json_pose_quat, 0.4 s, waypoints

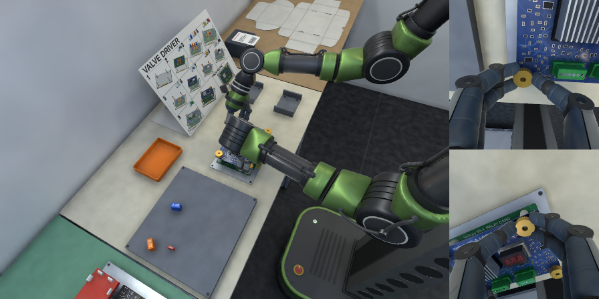R 564 -60 48, 0 -2 -100, -32 -95 2, 14, tips 0 -17 145, 12 15 146, -12 14 146. L 454 84 48, -1 1 -100, -4 -100 -1, 13, tips 0 16 145, 12 -14 146, -12 -14 146. Base. Camera 283 507 766, 30 -50 -81, -88 -46 -5
{"right": {"position": [0.564, -0.060, 0.048], "rotation": [0.009, 0.987, -0.162, 0.002], "gripper": 0.014, "thumb": [0.000, -0.017, 0.145], "index": [0.012, 0.015, 0.146], "middle": [-0.012, 0.014, 0.146]}, "left": {"position": [0.454, 0.084, 0.048], "rotation": [0.005, -1.000, 0.019, 0.007], "gripper": 0.013, "thumb": [0.000, 0.016, 0.145], "index": [0.012, -0.014, 0.146], "middle": [-0.012, -0.014, 0.146]}, "base": [0.000, 0.000, 0.000]}

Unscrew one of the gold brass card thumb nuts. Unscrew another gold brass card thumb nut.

{"right": {"position": [0.562, -0.060, 0.050], "rotation": [0.003, 0.955, 0.296, 0.003], "gripper": 0.000, "thumb": [0.000, 0.001, 0.137], "index": [0.012, 0.004, 0.142], "middle": [-0.012, 0.004, 0.142]}, "left": {"position": [0.456, 0.085, 0.049], "rotation": [-0.001, -0.882, -0.471, 0.003], "gripper": 0.000, "thumb": [0.000, -0.001, 0.138], "index": [0.012, -0.004, 0.142], "middle": [-0.012, -0.002, 0.142]}}
